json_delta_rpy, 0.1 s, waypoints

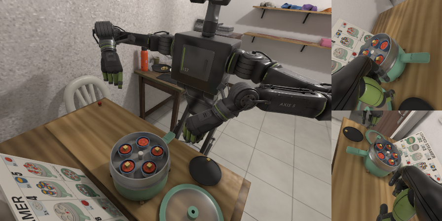R 413 -190 1067, 0 0 -100, 50 87 0, 27, tips 16 18 107, 16 76 108, 6 43 74, -10 40 66, -21 39 59. L 399 179 986, 1 0 -100, -64 77 -1, 9, tips 15 -29 124, 15 -64 126, 6 -43 74, -10 -40 66, -21 -39 59. Base. Camera 772 302 1378, -67 -45 -59, -60 80 8

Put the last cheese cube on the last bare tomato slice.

{"right": {"position": {"x": 0.0, "y": -0.3, "z": -0.3}, "grip": 0.29, "thumb": {"thumb_x": 0.5, "thumb_y": 0.0, "thumb_z": 0.2}, "index": {"index_x": 0.0, "index_y": 0.2, "index_z": -0.8}, "middle": {"middle_x": 0.0, "middle_y": 0.1, "middle_z": -1.6}, "ring": {"ring_x": -0.1, "ring_y": 0.0, "ring_z": -0.6}, "little": {"little_x": -0.7, "little_y": -0.2, "little_z": -0.8}}, "left": {"position": {"x": -20.7, "y": 17.1, "z": -14.3}, "rotation": {"roll": -0.1, "pitch": 0.0, "yaw": -12.6}, "thumb": {"thumb_x": 0.3, "thumb_y": -0.5, "thumb_z": -0.2}, "index": {"index_x": -0.2, "index_y": 0.3, "index_z": 0.0}, "middle": {"middle_x": -0.1, "middle_y": -0.2, "middle_z": -0.4}, "ring": {"ring_x": 0.0, "ring_y": 0.0, "ring_z": -0.1}, "little": {"little_x": -0.6, "little_y": -0.1, "little_z": -0.9}}, "base": {"forward": 0.0, "left": -0.1, "turn_left": 0.0}}
